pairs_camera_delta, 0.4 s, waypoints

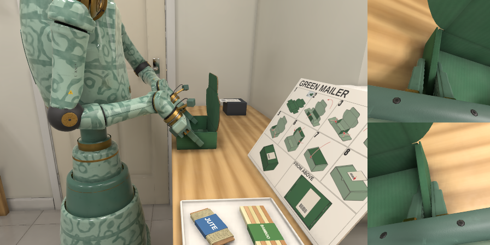R 58 71 859, 70 68 25, 5 29 -95, 9. L 48 -7 1065, 72 68 12, 6 11 -99, 15. Base. Camera 346, 0 -96 -29

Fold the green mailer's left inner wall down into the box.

R: position x=+2 y=+5 z=+1 rotation rx=+0.1 ry=+0.4 rz=-1.3 grip=-9 | L: position x=+0 y=+2 z=-1 rotation rx=+9.8 ry=+0.2 rz=+1.4 grip=-15 | base forward=+0 left=+0 turn_left=+0.0
